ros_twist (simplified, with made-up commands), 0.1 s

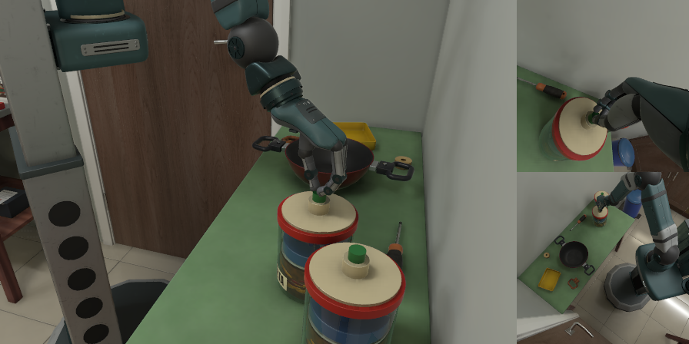R 240 -542 200, 2 -6 -100, 29 -95 6, 3, tips 15 38 124, 24 56 125, 7 55 124. Base. Camera -138 -974 531, 46 75 -48, 85 -52 0

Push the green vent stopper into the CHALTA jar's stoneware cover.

twist: {linear: {x: -0.002, y: 0.000, z: 0.019}, angular: {x: 0.00, y: 0.00, z: 0.00}}
gripper: {position: 0.004}
thumb: {thumb_x: 0.000, thumb_y: 0.000, thumb_z: 0.000}
index: {index_x: 0.000, index_y: 0.000, index_z: 0.000}
middle: {middle_x: 0.000, middle_y: 0.000, middle_z: 0.000}
cmd_vel: {linear: {x: 0.000, y: 0.000}, angular: {z: 0.00}}
